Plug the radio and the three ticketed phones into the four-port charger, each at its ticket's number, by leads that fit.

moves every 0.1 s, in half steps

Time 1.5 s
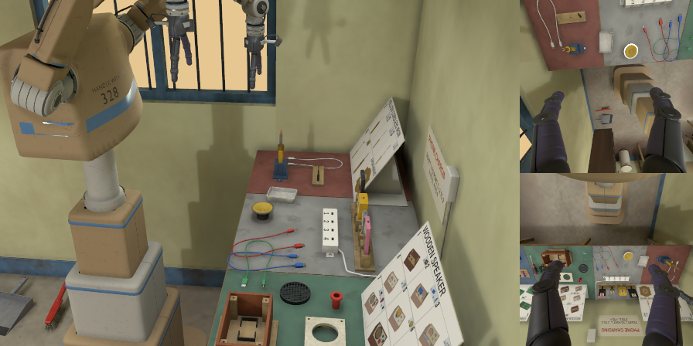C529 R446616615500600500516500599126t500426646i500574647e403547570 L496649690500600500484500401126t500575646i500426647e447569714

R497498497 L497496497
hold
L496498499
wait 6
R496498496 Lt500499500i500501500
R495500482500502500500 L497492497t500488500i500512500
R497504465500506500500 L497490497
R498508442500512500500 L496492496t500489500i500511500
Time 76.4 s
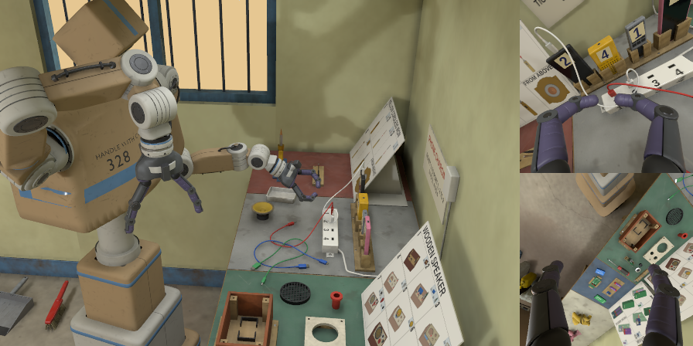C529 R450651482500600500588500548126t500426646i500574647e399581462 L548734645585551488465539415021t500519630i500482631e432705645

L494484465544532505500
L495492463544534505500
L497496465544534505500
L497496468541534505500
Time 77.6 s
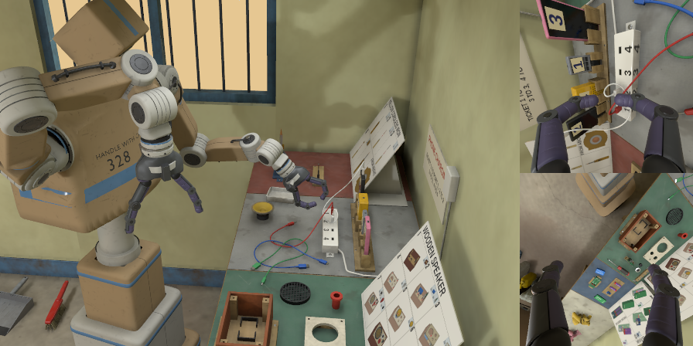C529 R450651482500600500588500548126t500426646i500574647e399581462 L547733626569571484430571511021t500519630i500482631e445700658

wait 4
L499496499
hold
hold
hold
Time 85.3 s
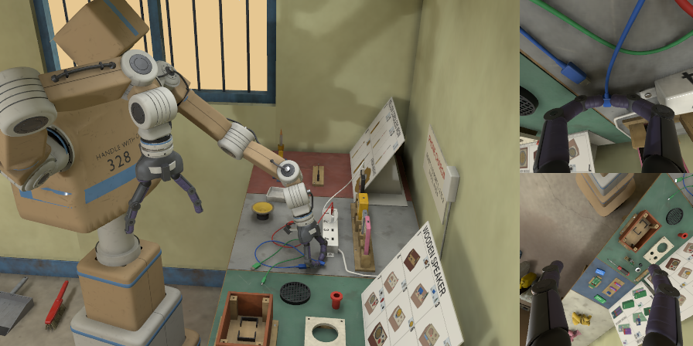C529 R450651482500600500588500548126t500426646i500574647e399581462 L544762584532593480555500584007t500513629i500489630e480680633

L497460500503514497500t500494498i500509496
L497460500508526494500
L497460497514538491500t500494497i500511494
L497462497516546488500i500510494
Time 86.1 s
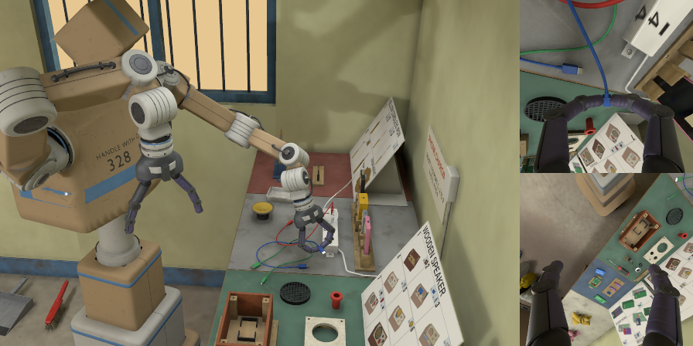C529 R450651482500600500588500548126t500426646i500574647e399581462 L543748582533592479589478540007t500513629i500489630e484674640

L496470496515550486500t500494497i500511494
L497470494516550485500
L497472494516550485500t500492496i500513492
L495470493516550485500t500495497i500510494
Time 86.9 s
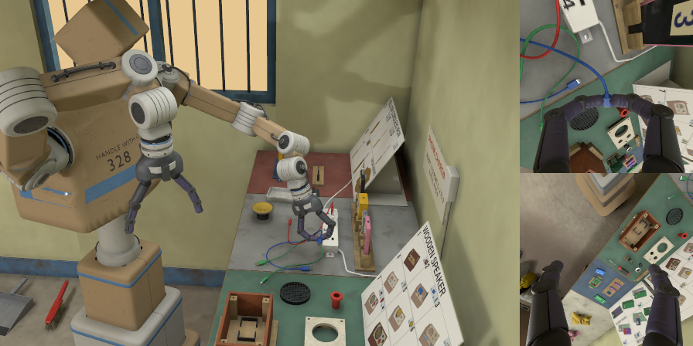C529 R450651482500600500588500548126t500426646i500574647e399581462 L543736579537590475580456459007t500513629i500489630e489666643

L495474490515548484500t500493496i500512492
L494474489515548484500t500494497i500511494
L495474488516548482500
L494474486516548479500i500511493
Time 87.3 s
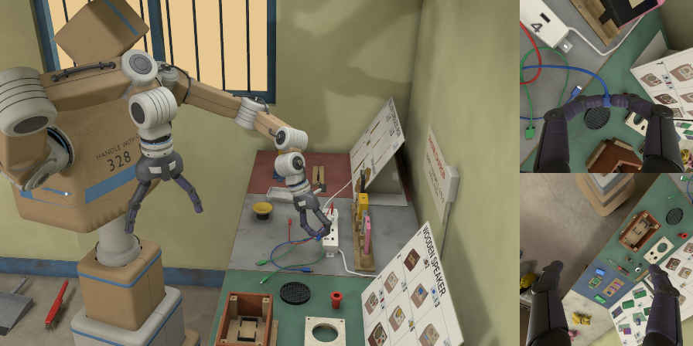C529 R450651482500600500588500548126t500426646i500574647e399581462 L542732576538588472553454429007t500513629i500489630e491662644

L492474485516548479500t500492496i500514492
L492472482516548477500t500494497i500511493
L492476482514544478500
L497484489509528487500t500495497i500510494
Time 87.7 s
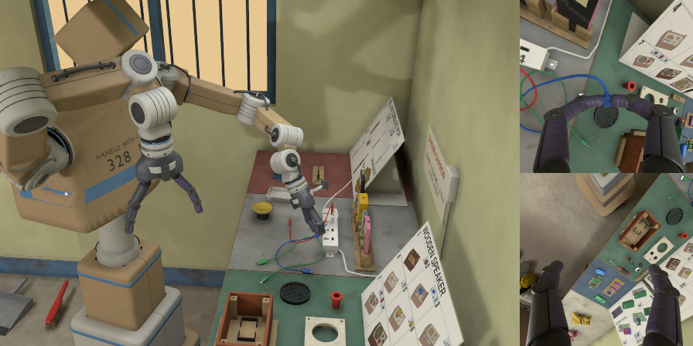C529 R450651482500600500588500548126t500426646i500574647e399581462 L541727572542585468519458411007t500513629i500489630e492658645

hold
L497496500
hold
L497494500500502497500
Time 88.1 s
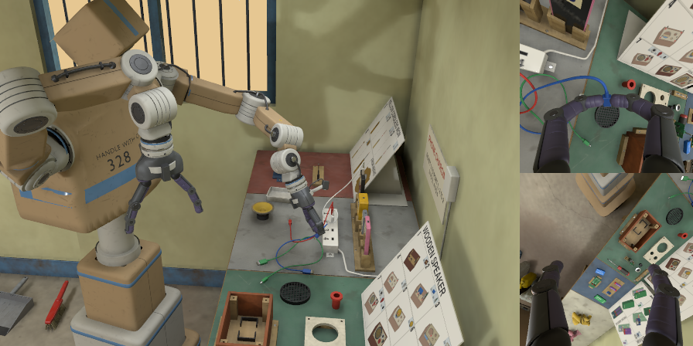C529 R450651482500600500588500548126t500426646i500574647e399581462 L541727572542585468517458411007t500513629i500489630e493658645

L495486493505518488500
L494476486513536479500
L493466483516544474500
L489462485515546471500
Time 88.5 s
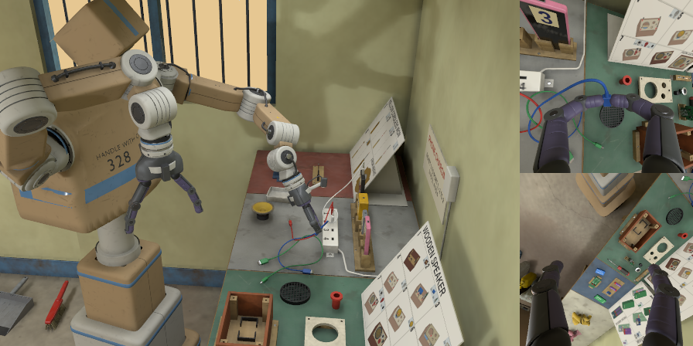C529 R450651482500600500588500548126t500426646i500574647e399581462 L540721569546581464487466407007t500513629i500489630e493655646

L490458491514544470500t500493496i500513492
L493454499512542468500t500492496i500515491
L493448510511540467500t500490495i500517489
L494442522509540463500t500492496i500515491
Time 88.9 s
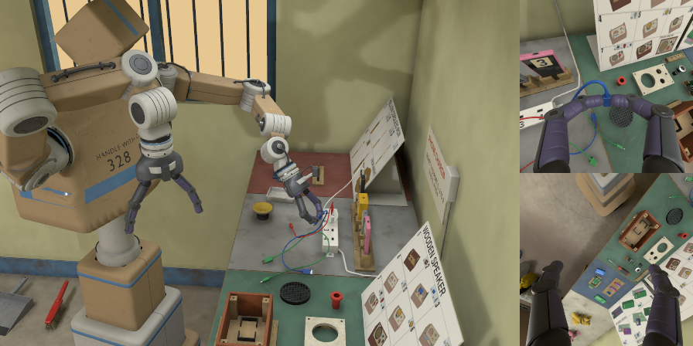C529 R450651482500600500588500548126t500426646i500574647e399581462 L539711569553573456452483414007t500513629i500489630e494650653

L495438539506534460500t500490495i500517489
L498434550502528462500t500489493i500519487
L498426550499520472500t500488492i500521485
L499418540496512480500t500487492
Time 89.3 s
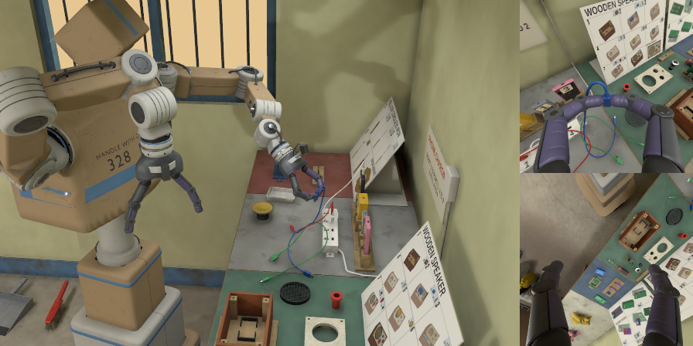C529 R450651482500600500588500548126t500426646i500574647e399581462 L539696579560560447435498424007t500513629i500489630e489646670

L500412530
L498408523i500522484
L498408517500500500500
L498408511
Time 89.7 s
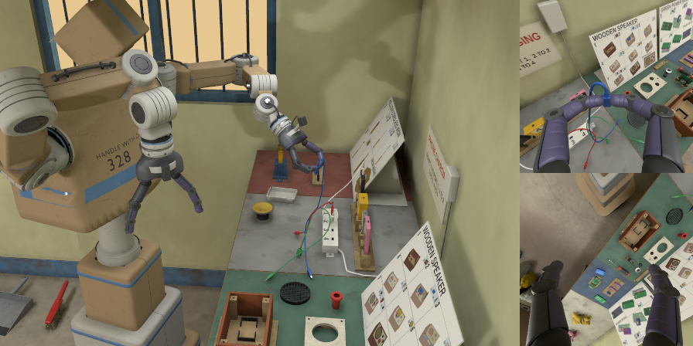C529 R450651482500600500588500548126t500426646i500574647e399581462 L539678583562557445434500425007t500513629i500489630e486637676

L498408509
L499406507
L499410504
L499418504
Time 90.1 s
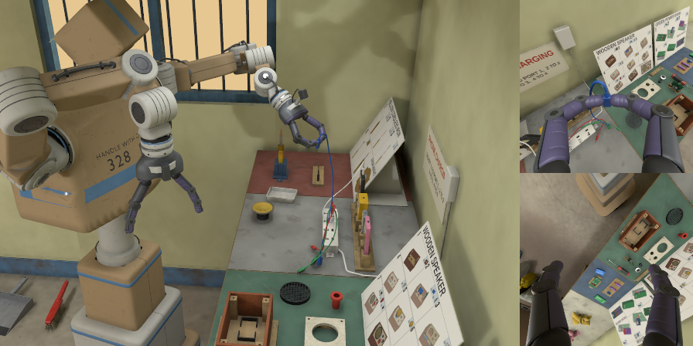C529 R450651482500600500588500548126t500426646i500574647e399581462 L539659585561557445434500425007t500513629i500489630e487627676

L497432503t500488493i500520486
L497444500t500492496i500515491
L497454497t500495498i500510494
L497466500
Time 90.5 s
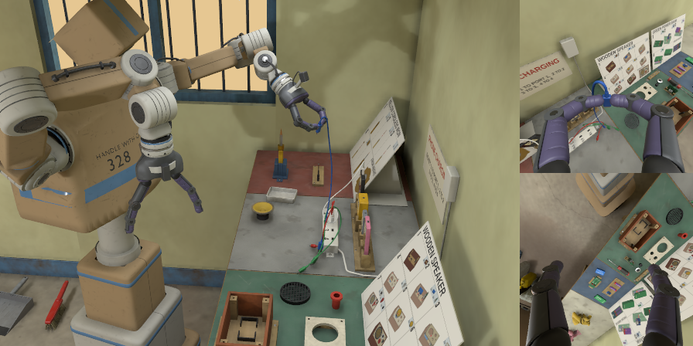C529 R450651482500600500588500548126t500426646i500574647e399581462 L539648585561557446434500425007t500513630i500489630e487621674

L497478500
L497484500
hold
hold
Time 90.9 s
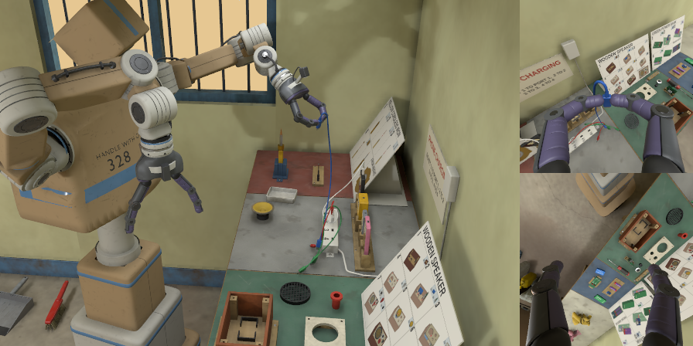C529 R450651482500600500588500548126t500426646i500574647e399581462 L540646585561557446434500425007t500513630i500489630e487620673

hold
hold
hold
L497498497
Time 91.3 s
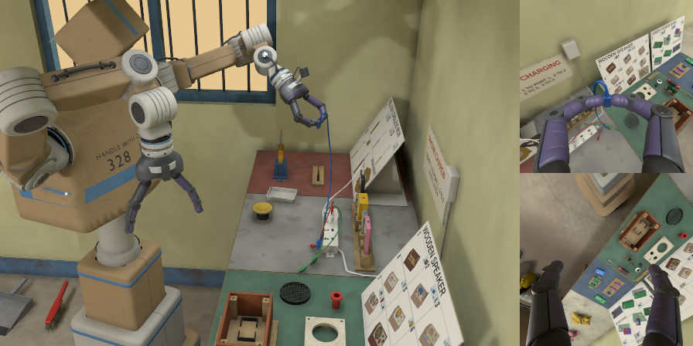C529 R450651482500600500588500548126t500426646i500574647e399581462 L540646585561557446434500425007t500513630i500489630e487620673

hold
hold
hold
hold
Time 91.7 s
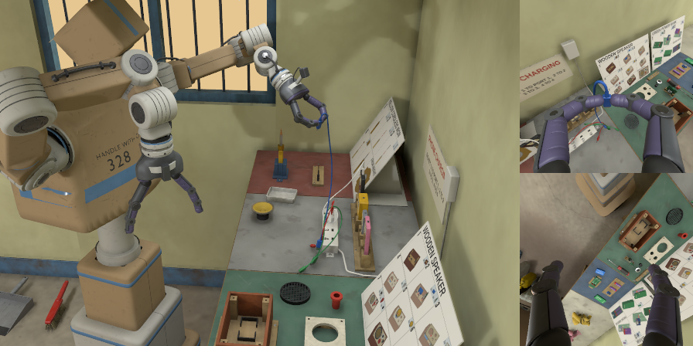C529 R450651482500600500588500548126t500426646i500574647e399581462 L540646585561557446434500425007t500513630i500489630e487620673

L487496502499502499500
L478494504499506499500
L469492507499508499500
L461490511497512497500
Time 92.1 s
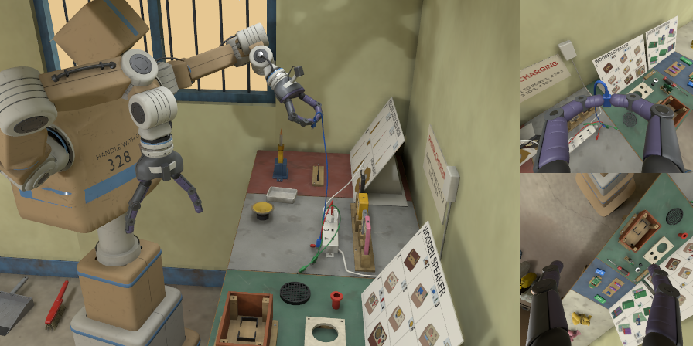C529 R450651482500600500588500548126t500426646i500574647e399581462 L535646586560556442431500428007t500513630i500489630e486620675

L451486512493518496500
L445482513491522495500t500494496i500511493
L445478513491526495500t500492495i500513491
L448472513490528493500t500491495i500516490
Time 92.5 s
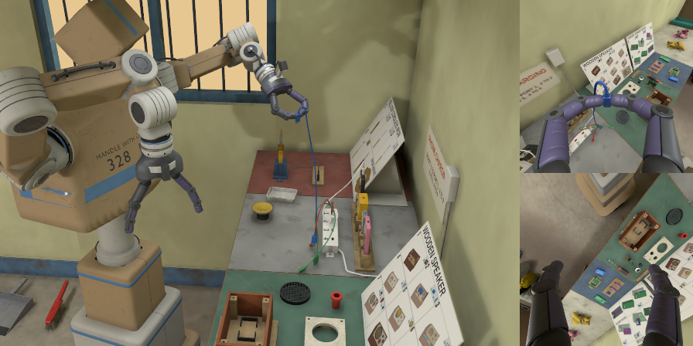C529 R450651482500600500588500548126t500426646i500574647e399581462 L524642588551550430420499440007t500513629i500489630e479623685

L452464511487528494500t500489494i500518488
L458458511487528494500t500488493i500520487
L466452507488528492500t500487492i500521485
L473448506488526492500
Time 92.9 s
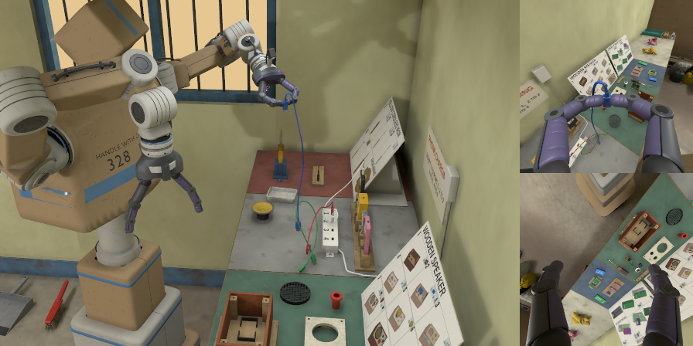C529 R450651482500600500588500548126t500426646i500574647e399581462 L516633590539541417410499457007t500513629i500489630e470626694

L480450504490520493500t500486491i500523484
L486456501493516496500
L492464500494512497500t500489494i500518488
L494470500496508496500t500492496i500513492
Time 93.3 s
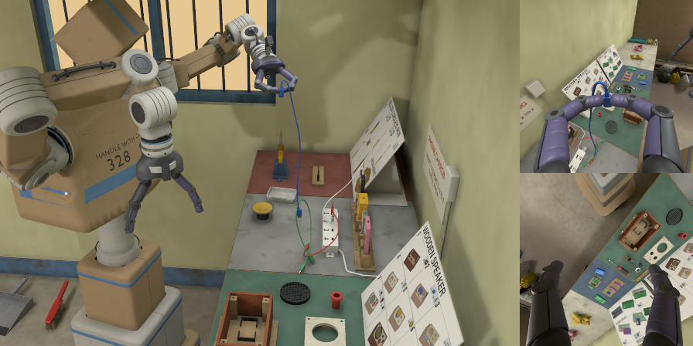C529 R450651482500600500588500548126t500426646i500574647e399581462 L514625590531535412406500467007t500513630i500489630e468626695

L496478499497504497500t500494497i500511493
L496486499
L496492499
hold
